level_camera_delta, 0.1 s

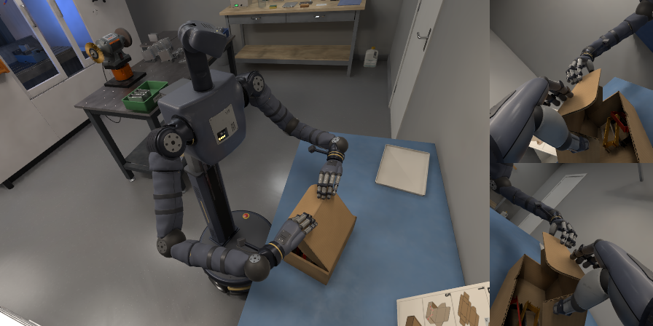R 93 775 484, 55 72 42, 46 -68 57, 81, tips 14 -1 125, 21 96 126, 4 94 125, -12 93 122, -28 94 107. L 200 775 633, -22 72 -66, 38 68 62, 77, tips 14 -1 125, 21 -92 126, 4 -94 125, -13 -91 122, -28 -92 108. Base. Camera 1783, -8 67 73, 99 12 0

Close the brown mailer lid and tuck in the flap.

R484515499498500497497t501502500i500500500m500497500r500499500l500500500 L495516516498501497497t501499501i500500500m500502500r500502500l500501500 B500500500
